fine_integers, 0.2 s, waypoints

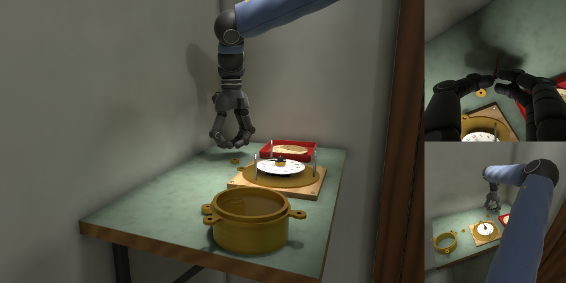R 906 17 34, 0 0 -100, 27 -96 0, 2, tips 0 -14 158, 15 13 160, -15 9 159. Base. Camera 41 374 279, 92 -31 -23, -33 -94 -3
90632,1715,3354,-31105,-4351,-62,230,0,-1393,15837,1517,1254,16037,-1517,920,15935,0,0,0

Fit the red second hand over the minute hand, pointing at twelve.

88304,1331,7987,-30860,-5785,-28,0,0,-1190,15723,1517,991,15916,-1517,981,15924,1,-6,-1
